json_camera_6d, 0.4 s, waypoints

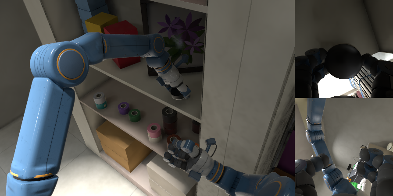R 76 145 713, -87 -49 8, -19 48 86, 49, tips 0 -37 108, 15 35 110, -15 35 110. L 115 -31 899, 50 60 63, 47 43 -77, 58, tips 0 41 115, 16 -39 117, -16 -39 117. Camera 647, -10 -74 -66
{"right": {"position": [0.076, 0.145, 0.713], "rotation": [0.459, -0.728, 0.509, -0.193, 0.477, 0.857], "gripper": 0.049, "thumb": [0.000, -0.037, 0.108], "index": [0.015, 0.035, 0.110], "middle": [-0.015, 0.035, 0.110]}, "left": {"position": [0.115, -0.031, 0.899], "rotation": [0.731, -0.679, 0.067, 0.469, 0.427, -0.773], "gripper": 0.058, "thumb": [0.000, 0.041, 0.115], "index": [0.016, -0.039, 0.117], "middle": [-0.016, -0.039, 0.117]}}

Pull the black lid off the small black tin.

{"right": {"position": [0.047, 0.153, 0.777], "rotation": [0.394, -0.555, 0.733, -0.578, 0.471, 0.667], "gripper": 0.049, "thumb": [0.000, -0.036, 0.108], "index": [0.015, 0.035, 0.110], "middle": [-0.015, 0.035, 0.110]}, "left": {"position": [0.031, 0.031, 0.838], "rotation": [0.707, -0.673, -0.218, 0.099, 0.400, -0.911], "gripper": 0.043, "thumb": [0.000, 0.023, 0.110], "index": [0.013, -0.022, 0.113], "middle": [-0.013, -0.022, 0.113]}}
